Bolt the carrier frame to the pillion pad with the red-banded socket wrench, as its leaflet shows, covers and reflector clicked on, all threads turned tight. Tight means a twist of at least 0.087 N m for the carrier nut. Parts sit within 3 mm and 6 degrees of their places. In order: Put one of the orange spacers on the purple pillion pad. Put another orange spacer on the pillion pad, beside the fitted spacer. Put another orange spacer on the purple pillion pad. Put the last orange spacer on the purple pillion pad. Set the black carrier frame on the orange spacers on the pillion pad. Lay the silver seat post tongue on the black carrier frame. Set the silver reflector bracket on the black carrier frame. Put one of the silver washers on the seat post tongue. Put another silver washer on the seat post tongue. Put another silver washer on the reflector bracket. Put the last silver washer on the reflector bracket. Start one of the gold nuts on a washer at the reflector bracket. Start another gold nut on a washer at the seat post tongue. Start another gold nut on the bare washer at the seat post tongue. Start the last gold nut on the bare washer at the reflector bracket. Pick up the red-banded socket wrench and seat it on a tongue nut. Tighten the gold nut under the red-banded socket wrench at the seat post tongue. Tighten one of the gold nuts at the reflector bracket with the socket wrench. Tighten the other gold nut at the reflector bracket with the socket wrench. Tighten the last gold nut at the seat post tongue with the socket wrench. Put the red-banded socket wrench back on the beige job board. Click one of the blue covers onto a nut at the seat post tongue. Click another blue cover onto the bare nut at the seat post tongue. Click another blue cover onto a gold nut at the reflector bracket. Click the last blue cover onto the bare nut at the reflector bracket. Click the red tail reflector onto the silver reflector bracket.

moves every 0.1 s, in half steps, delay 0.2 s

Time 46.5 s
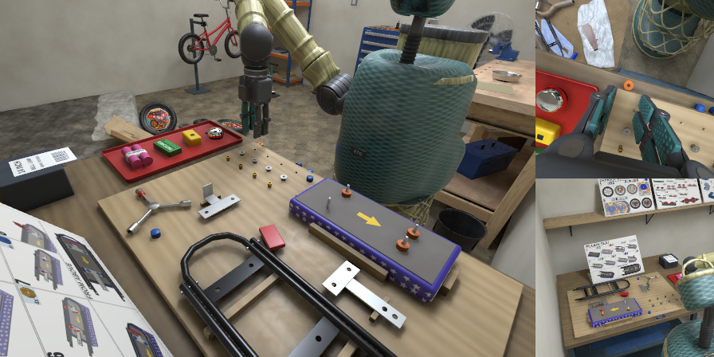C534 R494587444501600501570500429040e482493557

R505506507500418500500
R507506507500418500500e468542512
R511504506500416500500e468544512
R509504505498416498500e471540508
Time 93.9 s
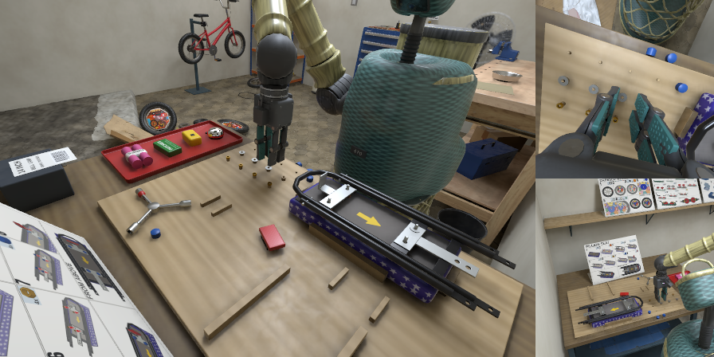C534 R505588406500600500570500429028e498473511

hold
hold
R500510498
R502522498
R502526498
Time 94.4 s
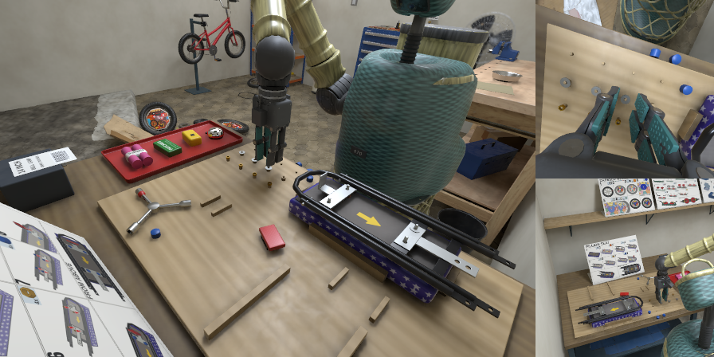C534 R505589407500600500570500429028e498473512

R502522500
R502516500
R500512500
hold
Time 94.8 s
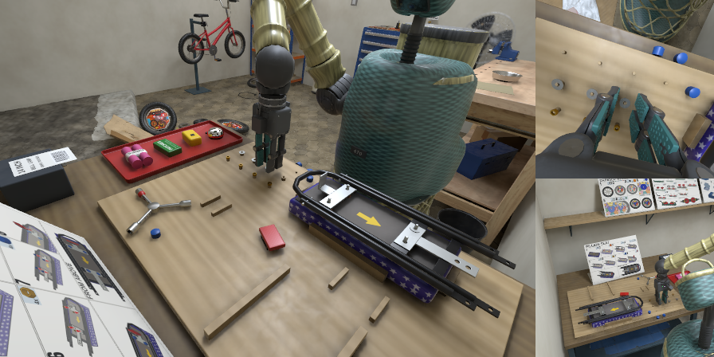C534 R505593407500600500570500429028e498474509

hold
R502498500500500500484
R502500500
R500502500e494504499
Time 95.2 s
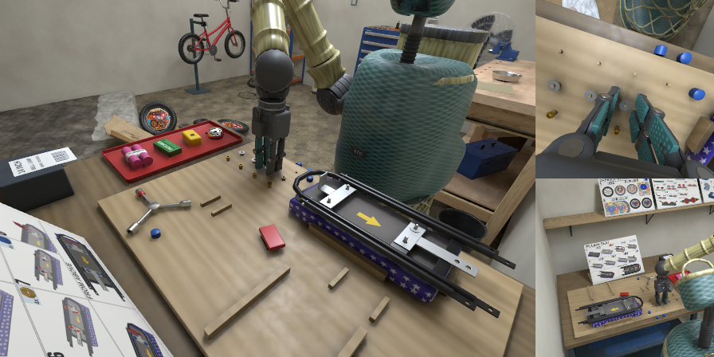C534 R505595407500600500570500429028e497474508

Re494504499
hold
hold
R502482498
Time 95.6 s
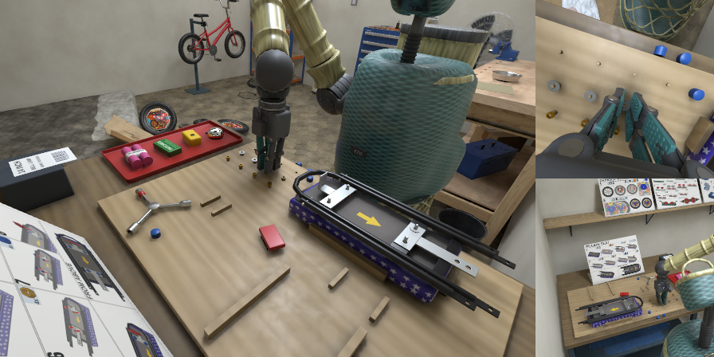C534 R505595407500600500570500429014e497474509

R505460493
R517446480e514490504
R527442467e518490490
R537442449e526488471
